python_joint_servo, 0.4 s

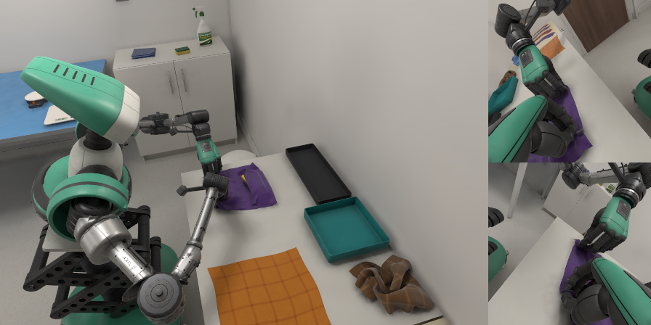R joints 82 58 -61 126 96 -67 -25, 437 -75 13, 0 2 -100, 6 100 2, 0, tips 17 46 119, 21 58 123, 4 59 122, -13 60 122, -28 63 109. L joints 64 47 -39 126 87 -82 -22, 435 69 28, 0 -1 -100, -7 100 -1, 0, tips 15 -52 119, 21 -55 125, 4 -51 123, -13 -51 122, -27 -53 110. Torso joints 87. Base. Camera 399 -846 802, 15 77 -63, 97 -24 -5
right.servo_j([1.425, 1.019, -1.062, 2.196, 1.669, -1.164, -0.445])
right.gripper.move(0.000)
right.move_thumb(0.017, 0.046, 0.119)
right.move_index(0.021, 0.058, 0.123)
right.move_middle(0.004, 0.059, 0.122)
right.move_ring(-0.013, 0.060, 0.122)
right.move_little(-0.028, 0.063, 0.109)
left.servo_j([1.123, 0.819, -0.676, 2.207, 1.512, -1.436, -0.385])
left.gripper.move(0.000)
left.move_thumb(0.015, -0.052, 0.119)
left.move_index(0.021, -0.055, 0.125)
left.move_middle(0.004, -0.051, 0.123)
left.move_ring(-0.013, -0.051, 0.122)
left.move_little(-0.027, -0.053, 0.110)
torso.move(0.087)
base.move(0.000, 0.000, 0.000)

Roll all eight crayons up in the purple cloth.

right.servo_j([1.426, 1.011, -1.064, 2.193, 1.664, -1.165, -0.438])
right.move_thumb(0.017, 0.058, 0.114)
right.move_index(0.021, 0.045, 0.120)
right.move_middle(0.004, 0.053, 0.122)
right.move_ring(-0.013, 0.055, 0.122)
right.move_little(-0.028, 0.057, 0.109)
left.servo_j([1.123, 0.819, -0.677, 2.206, 1.512, -1.436, -0.385])
left.move_thumb(0.018, -0.064, 0.113)
left.move_index(0.020, -0.042, 0.120)
left.move_middle(0.004, -0.048, 0.121)
